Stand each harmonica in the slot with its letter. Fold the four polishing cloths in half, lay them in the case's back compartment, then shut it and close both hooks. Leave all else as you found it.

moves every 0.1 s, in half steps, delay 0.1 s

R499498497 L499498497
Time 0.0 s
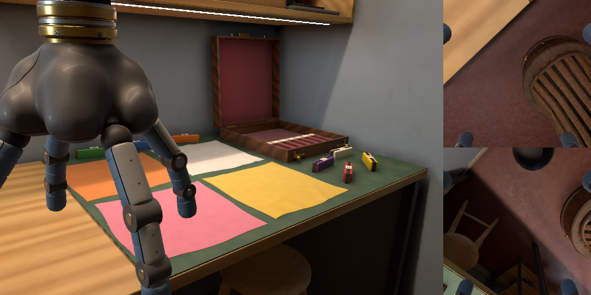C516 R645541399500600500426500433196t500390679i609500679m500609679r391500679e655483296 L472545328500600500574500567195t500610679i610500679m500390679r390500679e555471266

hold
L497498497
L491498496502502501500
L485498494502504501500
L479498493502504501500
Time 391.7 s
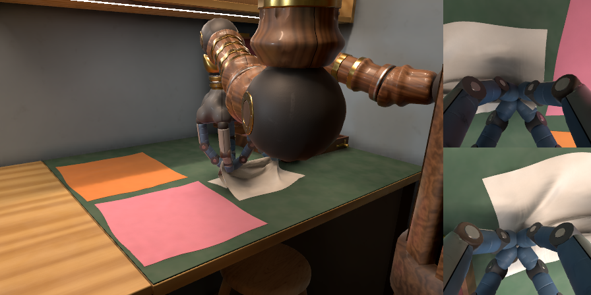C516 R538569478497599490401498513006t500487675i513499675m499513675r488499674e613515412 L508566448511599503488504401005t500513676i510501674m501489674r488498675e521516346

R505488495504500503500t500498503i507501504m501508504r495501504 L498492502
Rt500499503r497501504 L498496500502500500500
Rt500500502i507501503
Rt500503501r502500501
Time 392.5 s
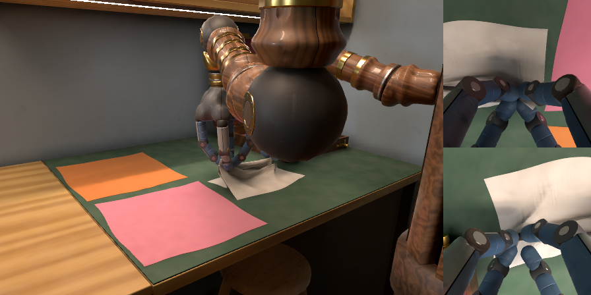C516 R539567478495600491401496513012t500489679i520500679m500520679r487500680e614515411 L507565449511599504488505401005t500513676i510501674m501489674r488498675e521516346

Rt500506499r508499500
Rt500508500r509498500
Rr510498498
Rt500508495i494500498m500494498r513498494
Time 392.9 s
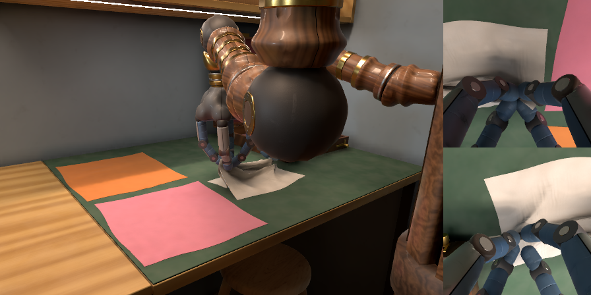C516 R539567478495600491401496513009t500492682i520500679m500520679r489502683e614515411 L507565449510599504488505401005t500513676i510501674m501489674r488498675e521516346

Rt500512492i488500495m500488495r519497491
Rt500513491i486500493m500486493r522496488
hold
hold
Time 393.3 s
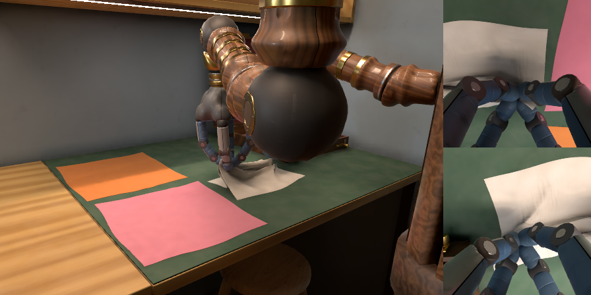C516 R539567478495600491401496513000t500494680i514500676m502514676r491505683e614515411 L507565449510599504488505401005t500513676i510501674m501489674r488498675e521516346

Rm498492496r521495489
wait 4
Rt500509495i495500498m498496498r517495492 L503500496
Rt500511493i492500496m498494496r520495489 L505504493
Rm498493496r521496489 L508508489
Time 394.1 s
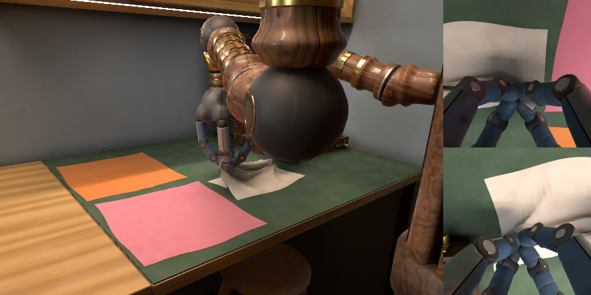C516 R539567478495600491401496513000t500494680i514500677m502513676r491505683e614515411 L507565448511599504488505401005t500513676i510501674m501489674r488498675e521516346

Rt500507495i494500497m497495498r515496492 L510510487
Rt500500497i496500500m497497501r502496497 L510512485
Rt500492498i503500502m497504503r492496497 L510512485
Rt500496499i498501502m498499503r494496499 L510510487
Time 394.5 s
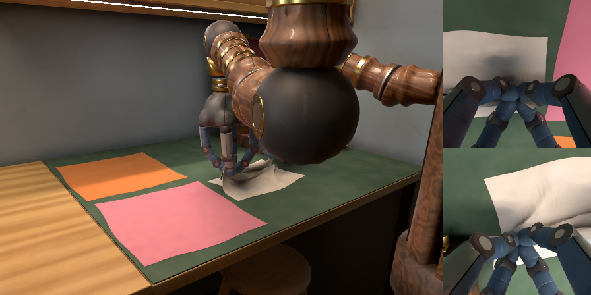C516 R539567478495600491401496513002t500491680i514499678m502512677r490503683e614515411 L509568446511599504488505401005t500513676i510501674m501489674r488498675e523516343

Rt500493500i503501501m499504502r492498498 L508506489
R500496498t500497500i501500500m500501500r498499498 L505502493
Rt500492500i507500500m500507499r494500498 L503500496
Rt500498500i502500500m500502500r499500499 L503498496
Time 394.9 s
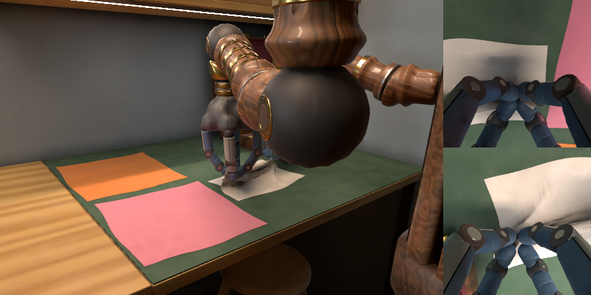C516 R539567478495600491401496513011t500485679i516500679m500515679r484500679e614515411 L511569444511599504488505401005t500513676i510501674m501489674r488498675e525515340

R502498498t500494500i506500500m500507500r494500500 Lt500499500i500499500m499501500r502502499
R502496498t500494500i506500500m500506500r494500500 Lt500504502i506499503m499495503r495502502
Ri505500500 Lt500507503i510499505m499491504r491501504
Lt500507502i510499504m500491503r490501504
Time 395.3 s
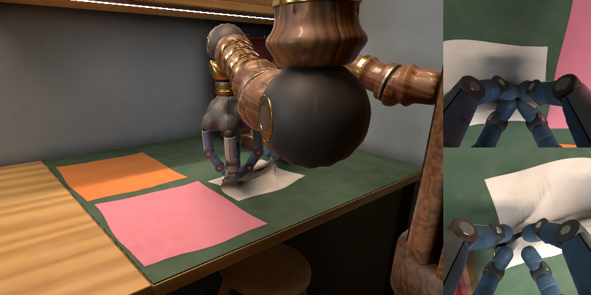C516 R539566478495600491401496513026t500477679i522500678m500522678r478500679e614515411 L511569444510599504488505401010t500516677i513501676m500486676r486500676e525515340

Lm500494502r494500502
hold
Li501500500
Rt500498500i503500500m500503500r498500500 Lt500502500i502500500m500497500r497500500
R500498500 Lt500504500i504500500m500496500r496500500
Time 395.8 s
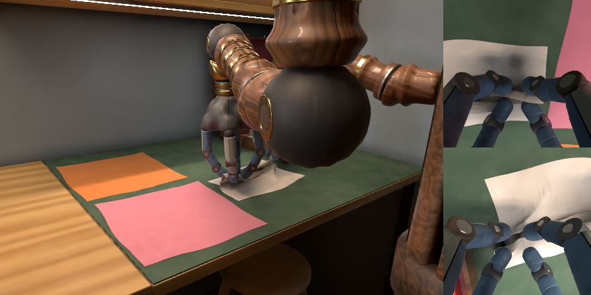C516 R539566478495600491401496513029t500475679i524500679m500524679r476500679e614515411 L511569444511599504488505401024t500522679i522500679m500479679r478500679e525515340

R498496502t500497500i503500500r497500500 Lt500502500i502500500m500497500r498500500
R495496503502500502500m500502500 L499494504502500502500t500504500i505500500m500495500r496500500
R491496507503500505500 L497492510506500503500
R486496512505500507500 L494490515508500503500i503500500
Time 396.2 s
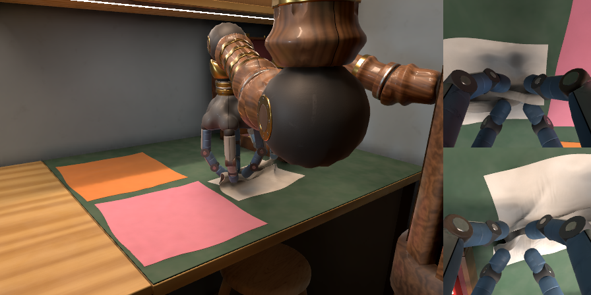C516 R538566479494600492401495513035t500472679i527500679m500527678r473500679e614515411 L510568445509599505488506401032t500526679i526500679m500474679r474500679e525515340

R481496517507500507500 L491490519507500505500
R479496521509500507500 L488488524509500505500
R479496521509500509500 L488490524509500505500
R479498519507500509500 L488492523509500505500
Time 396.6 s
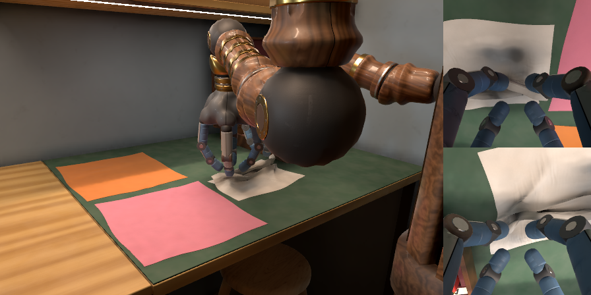C516 R533565483489599497401489512036t500472679i527500679m500528678r473500679e613515412 L508566450506599511488512401036t500527679i528500679m500472679r473500679e524516341

R479500521507500509500 L489496521509500505500
R481504521509500509500 L487502520509500505500
R483508522507500507500 L487506520507500505500
R483512522507500507500 L487510518508500503500
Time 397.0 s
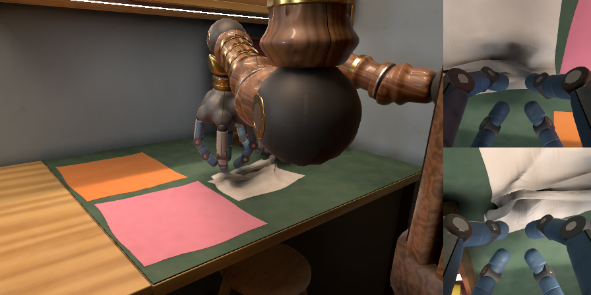C516 R528566488482598502402482511036t500472679i527500679m500528678r473500679e612515413 L505566455502598518487518402036t500527679i528500679m500472679r473500679e523516342

R484512522507500507500 L487512516508500503500
R488514514505500505500 L488514510508500503500
R490514511503500505500 L493516509506500503500
R495514505 L495516503504500503500
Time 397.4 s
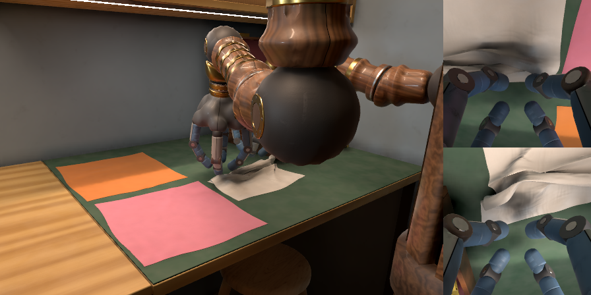C516 R525570493478597506403478511036t500472679i527500679m500528678r473500679e611515414 L502570459500598522487522403036t500527679i528500679m500472679r473500679e523516342

R500516502 L498514502
R500514500 L500514500
R500510498 L502510498
R500506498 L502506498
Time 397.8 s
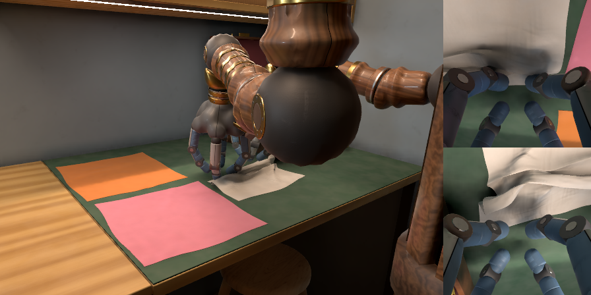C516 R524573494478597506403477511036t500472679i527500679m500528678r473500679e611515414 L501573460499597523486523404036t500527679i528500679m500472679r473500679e523516342

hold
L500500498
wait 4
R500500498 L500500498
R500502498 L500502498
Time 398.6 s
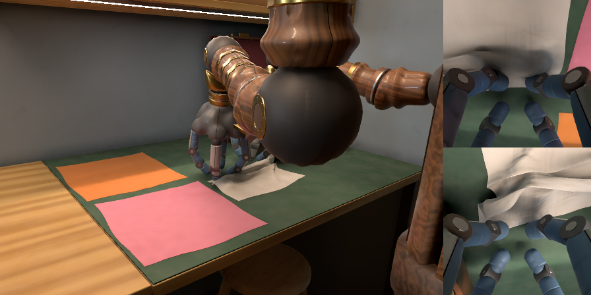C516 R524574494477597506403477511036t500472679i527500679m500528678r473500679e611515414 L501574460499597523486523404036t500527679i528500679m500472679r473500679e523516342

R500504498 L502504500
L502504500
L502504500
R500502500 Lt500501501
R498504500t500499501 L500504502
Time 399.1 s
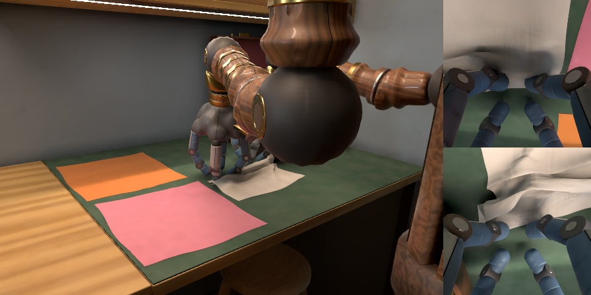C516 R524574494478597506403477510035t500473678i527500679m500528678r473500679e611515414 L501574460499597523486523404035t500527678i528500679m500472679r473500679e523516342

R498504502 L497504506t500502501
R495502505 L495502507
R495502507 L492502511
R495502509 L490502513t500502501
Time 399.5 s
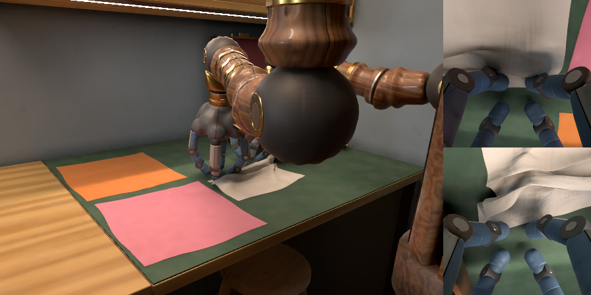C516 R524574494478597506403477511035t500473679i527500679m500528678r473500679e610514415 L501574460499597523486522403036t500527679i528500679m500472679r473500679e523516343

R495502509t500498501 L488502514
R494500511 L488500514
R494500513 L487500516
R492500513 L485500518
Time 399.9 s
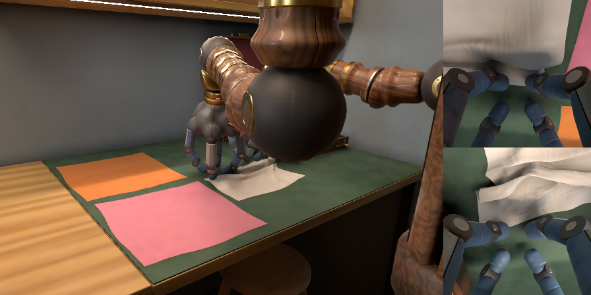C516 R522574497478597506403477511035t500473679i527500679m500528678r473500679e609514416 L499574464499597523487522403036t500528679i528500679m500472679r473500679e521516346

R492500513t500498501 L485500516
R494500513 L487500516
R494500513t500498501 L487498516
R494498513 L487498516
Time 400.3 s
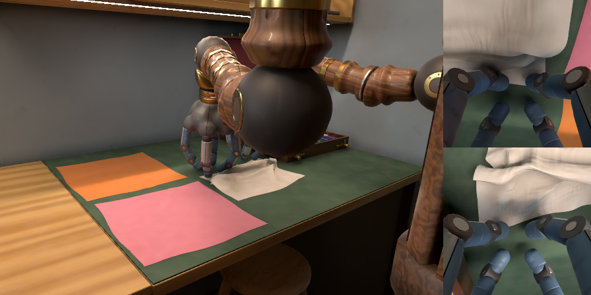C516 R521574499478597506403477511036t500472679i527500679m500528678r473500679e607514419 L496574468499597523487523404037t500528679i528500679m500472679r473500679e518516350

R494500511 L487500516
R494500511 L485500516
R492500513 L487498516
R492498513 L487498516
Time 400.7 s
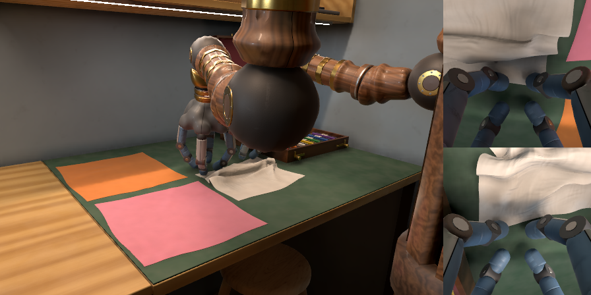C516 R519574502478597506403477511036t500472679i527500679m500528678r473500679e605513421 L492574471499597523487523404037t500529679i528500679m500472679r473500679e516516353

R494498511 L487500516
R494500511 L488502514t500499500
R494500511 L490502515
R492498513 L487502516
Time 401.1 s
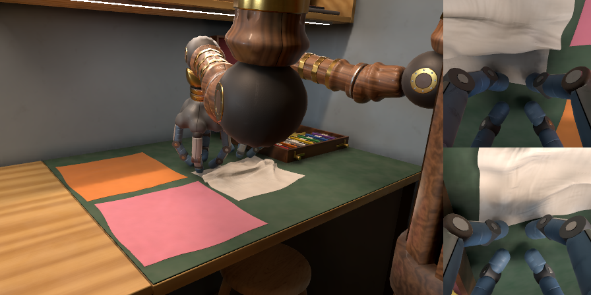C516 R518574505478597506403477511037t500471679i527500679m500528678r473500679e603512423 L490574475499597523487523404036t500528679i528500679m500472679r473500679e513515357

R492498513t500501500 L487500518
R494500511 L487500516
R494502511 L488500514
R492500511 L488498514t500501500
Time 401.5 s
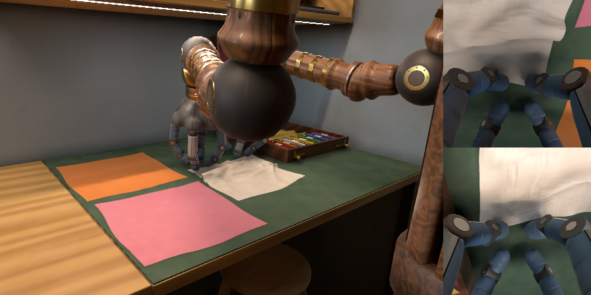C516 R516574508478597506403477511036t500472679i527500679m500528678r473500679e601511425 L487574479499597523487523404036t500527679i528500679m500472679r473500679e511515361

R492498511 L487498516
R492500511t500499500 L487500516
R494500511 L488500514
R494500511 L490502515
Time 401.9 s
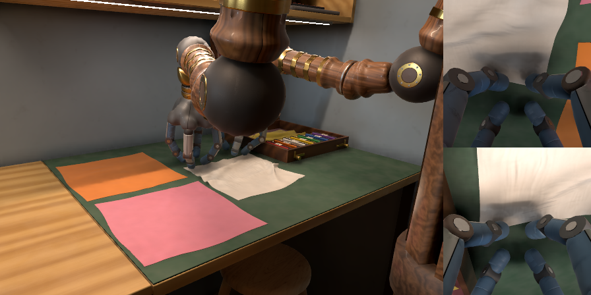C516 R514574511478597506403477511036t500473679i527500679m500528678r473500679e599510428 L484574483499597523487523404036t500528679i528500679m500472679r473500679e508514365

R492500511t500499500 L490500515
R492500511 L487500516
R494500511 L487500516
R494498511 L488498514
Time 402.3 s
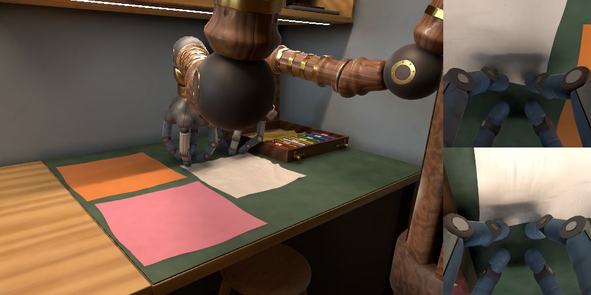C516 R512574513478597506403477511036t500472678i527500679m500528678r473500679e597509430 L481574486499597523487523404036t500527678i528500679m500472679r473500679e506513368

R494498511 L490498515
R495500509 L490498513
R495500505 L492498511
R497500504 L495500509
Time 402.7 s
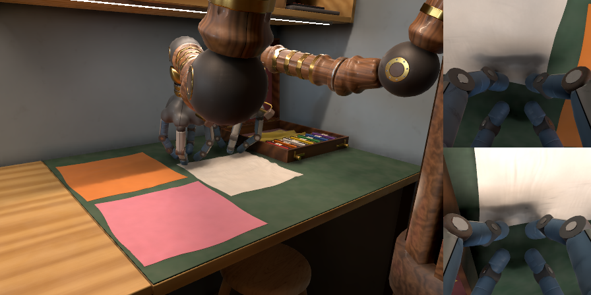C516 R511574516478597506403477511036t500472678i527500679m500528678r473500679e595508432 L478574489499597523487523404036t500528679i528500679m500472679r473500679e504512371

R497500504 L495500505
L497500504
R500500502
Rt500500501
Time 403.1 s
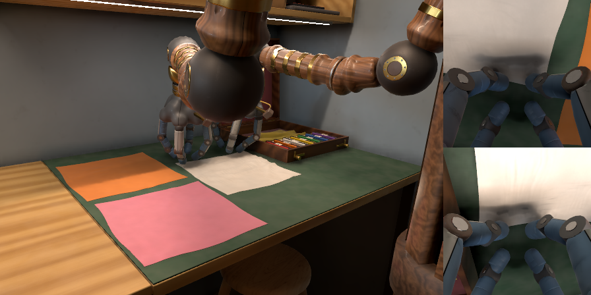C516 R510574517478597506403477511036t500472678i527500679m500528678r473500679e594508433 L477574491499597523487523404036t500528679i528500679m500472679r473500679e503512373

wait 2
Lt500500501
hold
R500500498t500499500
R500498498 L500498498
R503494496 L502494498t500501500
R505490495 L505490495
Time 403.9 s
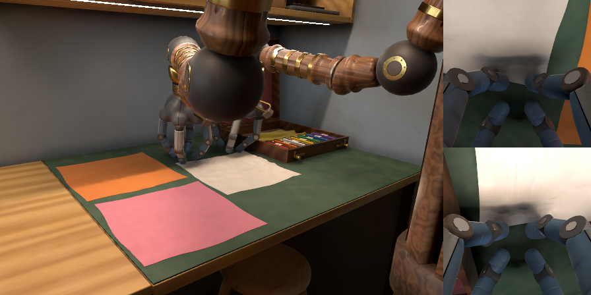C516 R510574517478597506403477511036t500472679i527500679m500528678r473500679e594508433 L477574491499597523486523404036t500527679i528500679m500472679r473500679e503512373

R508486489500500500500 L507486491500502500500
R509486483498500498500t500498500i503500500m500503500r497500500 L510486485498502498500t500502500i502500500m500498500r497500500
R514490476497502495500 L517488478494502497500
R519492471495502495500t500498500i503500500 L522494473492502497500t500502500i503500500m500498500
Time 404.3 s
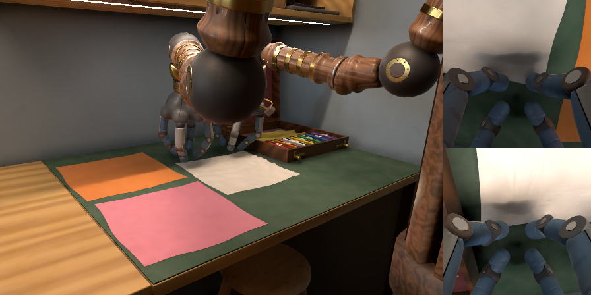C516 R512572515478597506403478511037t500471679i528500679m500528678r472500679e595508432 L479571489500597523486522404037t500529679i528500679m500472679r472500679e503512372

R522496463493502493500t500497500i503500500m500503500r497500500 L527496468491502495500t500503499i503500500m500497500r497500500
R524498461491504493500i503500500 L530498464489504494500
R524500459491504493500t500496500i504500500m500504500r496500500 L530500464489504494500t500504500i504500500m500496500r496500500
R524500459491502491500t500498500 L530500466491504495500
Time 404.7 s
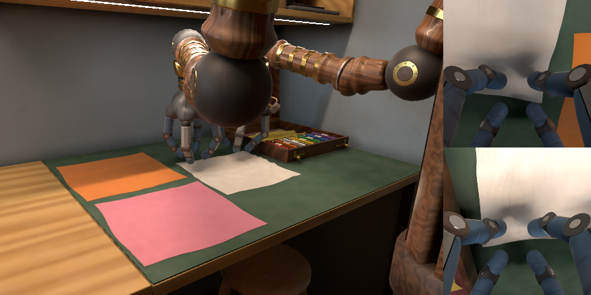C516 R516571507483599501402483514044t500468679i531500679m500532678r469500679e598510428 L485571482504599516484516403044t500532678i531500679m500469679r469500679e505513370

R524500459491502491500t500496500i504500500m500504500r496500500 L530500464491504495500t500504500i505500500m500495500r495500500
R524500459491504493500t500498500 L530500464489502494500i503500500m500497500r497500500
R524502459491504493500t500496500i505500500m500504500r495500500 L528500466489502494500t500504500i505500500m500495500r495500500
R522502463491502493500i503500500r497500500 L525500467491504495500i503500500m500497500r497500500
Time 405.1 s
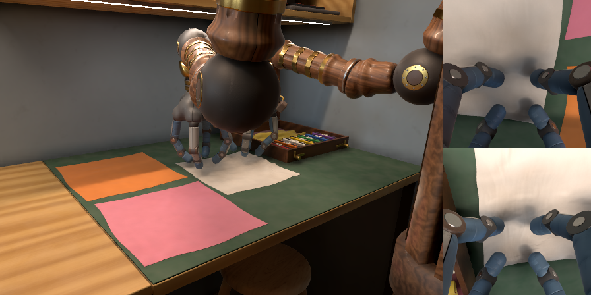C516 R522571498489599496402490517052t500464679i536500678m500536678r464500679e600511425 L491571474508599509483510402053t500536679i536500679m500464679r464500679e507514367

R519502471493502493500t500497500i503500500m500503500r497500500 L522502473492502497500t500503500i503500500m500497500r497500500
R514504478495502495500 L517504480494502497500
R510506485496500497500 L512506486494502497500
R507506491 L507506491
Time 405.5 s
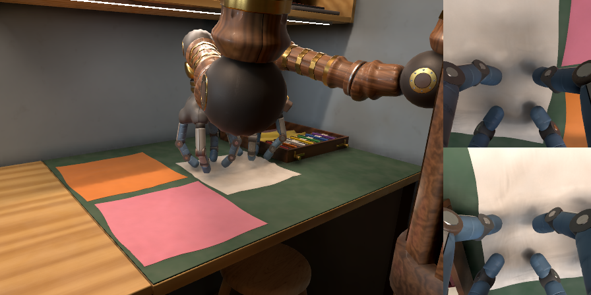C516 R526572491494599491402495520059t500461679i539500679m500539678r461500679e602512423 L496572468511599503481505402059t500540679i539500679m500461679r461500679e509514365

R505506493498500498500 L505506495
R503506492 L505508493
R503506494 L505506495
R503504494 L503504496498500500500
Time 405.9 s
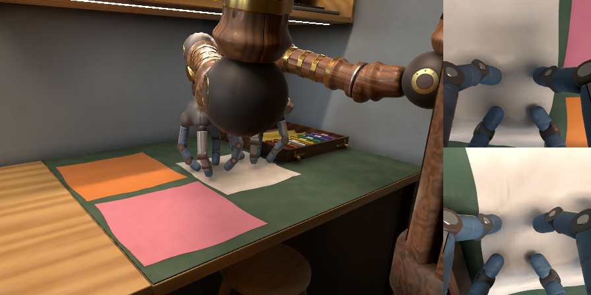C516 R527573490495599489402497520059t500460679i540500679m500539678r461500679e603512422 L497573467512599501481503402060t500540679i540500679m500460679r460500679e509514364

R503502496
L500500498
hold
hold
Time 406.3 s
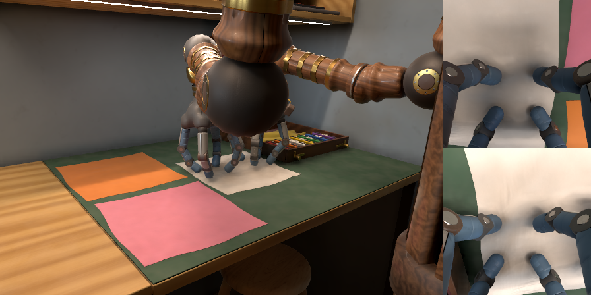C516 R527574489495599489402497519059t500460679i540500679m500539678r461500679e603512422 L497574466512599500481502402060t500540679i540500679m500460679r460500679e509514364

hold
R502500498 L502500498
R502502498
R500504498 L502500498
L502502498
hold
Rr498500501
R503502496 L501500496500500498500
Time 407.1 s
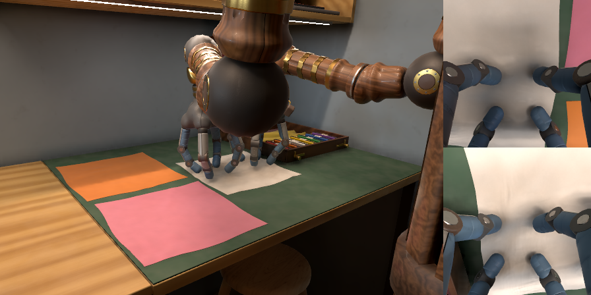C516 R527575490495599490402497520059t500460679i540500679m500539678r461500678e603512422 L498574466512599500481503402060t500540679i540500679m500460679r460500678e509514364

L503500496r500500501
R503500494 L503502496
R505500493r497499501 L505502495
R505502491 L507502491
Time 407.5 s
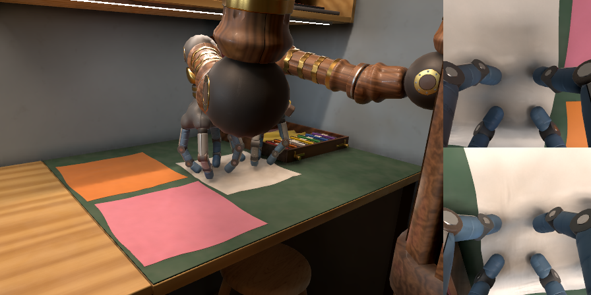C516 R528574489495599490402497519060t500460679i540500679m500539678r460501679e603512421 L497574466512599501481503402060t500540679i540500679m500460679r460499679e509514364

R506502489 L508502489
R508502489r499497501 L508502489r501503500
R510502487r501496501 L510502487500500500500
R510502487 L510502485r502504500
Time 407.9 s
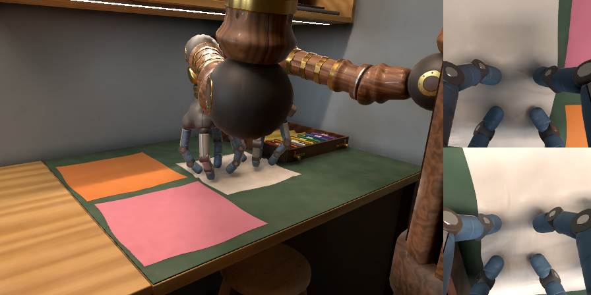C516 R529574488495599490402497519060t500460679i540500679m500539678r458502679e605513420 L499574465512599501481503402060t500540679i540500679m500460679r459498679e510514362

R510502485r501495501 L508500485
R508504485500500502500r502495500 L508500487
R508504485r502495500 L508502489502500500500r501503500
R510504485r502495500 L508500489
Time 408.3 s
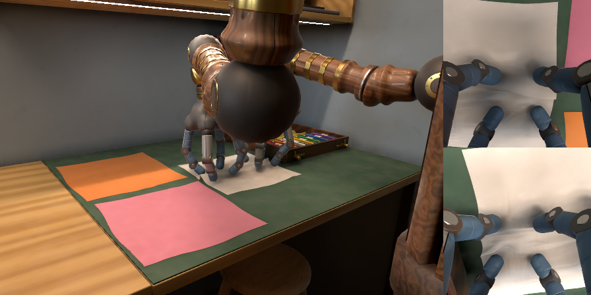C516 R530574486494599491402495519060t500460679i540500679m500539678r459501679e607514418 L500574462512599501481503402060t500540679i540500679m500460679r461500679e512515360

R508502487500500500500r502495500 L508500487
R508502489 L507502491502500500500r500501500
R507502491 L505502493
R505500493 L505500493
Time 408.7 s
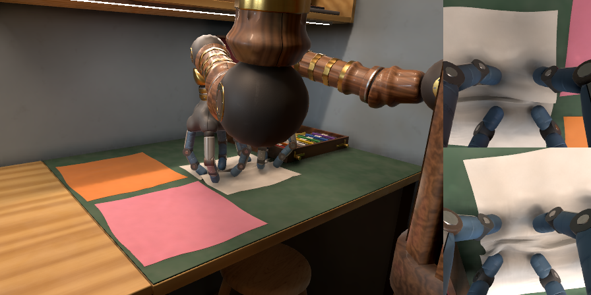C516 R531574484494599492402495519060t500460679i540500679m500539678r460499679e609514416 L501574461511599503480505402060t500540679i540500679m500460679r460501679e514515357

R503502492r501498499 Lr500501500
R503502494500502502500 L503502496
Lr501500500
R502500498r501500500
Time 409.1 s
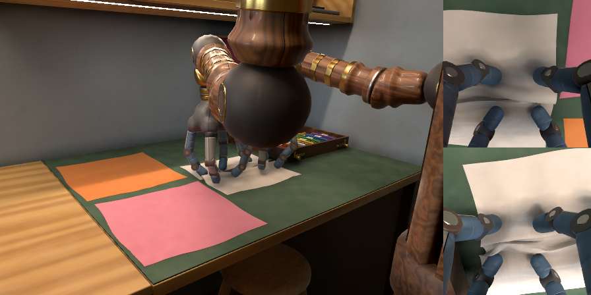C516 R532575483493599492402494519060t500460679i540500679m500539678r461498679e610514415 L502574460511599503480505402060t500540679i540500679m500460679r460501679e514515356

hold
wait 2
R501502496r500501500 L502502498500498500500
L504504501502498500500
R501504496r500501501 L504506501r500499500
